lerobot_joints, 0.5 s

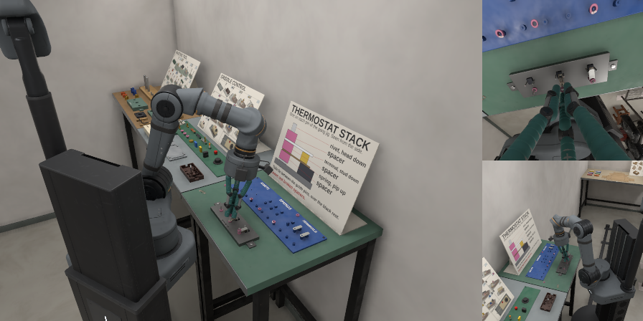R joints -40 107 11 101 -37 96 89, 244 -151 48, -21 13 -97, -6 -99 -12, 10. Torso joints 585. Base. Camera -506 -617 713, 76 43 -48, 49 -87 -1
{"j1.pos": -39.9, "j2.pos": 106.6, "j3.pos": 10.5, "j4.pos": 101.3, "j5.pos": -37.1, "j6.pos": 95.9, "j7.pos": 89.2, "grip.pos": 8, "t1.pos": 585.1, "forward.pos": 0.0, "left.pos": 0.0, "turn_left.pos": 0.0}

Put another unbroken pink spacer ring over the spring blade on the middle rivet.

{"j1.pos": -40.4, "j2.pos": 107.3, "j3.pos": 10.4, "j4.pos": 102.3, "j5.pos": -36.6, "j6.pos": 94.7, "j7.pos": 89.7, "grip.pos": 0, "t1.pos": 585.1, "forward.pos": 0.0, "left.pos": 0.0, "turn_left.pos": 0.0}
